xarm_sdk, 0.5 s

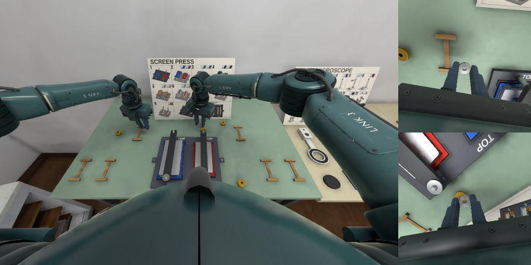R 543 -4 67, 0 0 -100, 45 89 0, 22. L 529 258 64, 0 0 -100, -15 -99 0, 23. Base. Head 0 50. Camera 107 0 522, 64 0 -77, 0 -100 0
right.set_servo_cartesian([543.1, -4.3, 67.0, 179.9, -0.1, 153.2])
right.set_gripper_position(167)
left.set_servo_cartesian([528.8, 258.4, 64.0, -179.9, 0.0, -8.9])
left.set_gripper_position(174)
base.move(0.0, 0.0, 0.0)
head.move(0.0, 50.1)

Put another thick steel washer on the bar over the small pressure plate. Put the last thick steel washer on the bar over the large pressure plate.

right.set_servo_cartesian([475.7, -8.0, 120.8, 179.9, 0.0, 152.7])
right.set_gripper_position(129)
left.set_servo_cartesian([512.6, 199.3, 89.9, -179.9, -0.1, -11.6])
left.set_gripper_position(129)
head.move(-0.1, 50.0)
